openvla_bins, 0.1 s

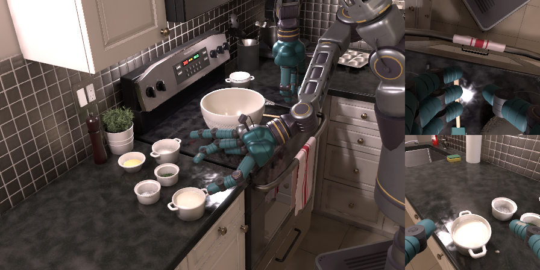R 16 115 1358, -87 49 2, -27 -50 82, 134, tips 0 -82 232, 37 164 207, 0 80 235, -37 164 207. L 361 -174 1775, 13 85 51, -37 51 -77, 34, tips 0 33 232, 37 -29 235, 0 -30 234, -37 -30 234. Camera 921, -6 -86 -50

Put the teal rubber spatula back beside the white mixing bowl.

128 128 128 128 128 128 171 128 128 128 128 128 128 128 128 128 128 128 128 130 126 124 128 128 128 43 128 128 128 128 128 128 128 128 128 128 128 128
